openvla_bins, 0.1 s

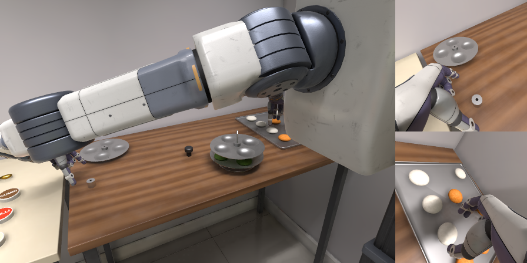R 345 -54 1091, 3 91 42, 58 -36 73, 66, tips 15 6 124, 24 87 125, 6 88 125, -10 40 66, -22 39 59. L -383 127 768, 47 77 44, 17 41 -90, 72, tips 15 12 123, 15 -105 124, 6 -43 75, -10 -41 66, -21 -39 59. Base. Camera 484, -3 -91 -42

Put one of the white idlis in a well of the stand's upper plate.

128 136 131 128 128 128 176 128 128 128 128 128 128 128 128 128 128 128 128 128 128 128 128 128 128 128 128 128 190 128 128 128 128 128 128 128 128 128 128 128 128 128 128 128 128 128 128
